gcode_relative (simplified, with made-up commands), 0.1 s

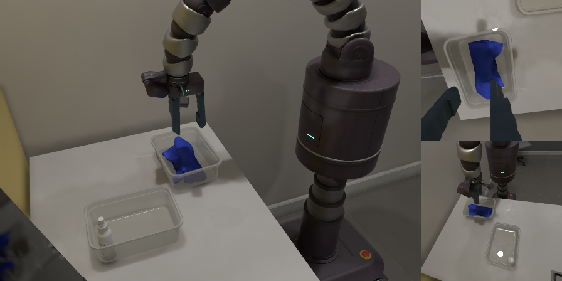R 572 -68 173, 0 -17 -98, 100 4 -1, 64. Camera 836 926 835, -29 -77 -57, -93 36 -2

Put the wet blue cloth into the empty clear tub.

G91 G1 X0.3 Y-0.4 Z1.4
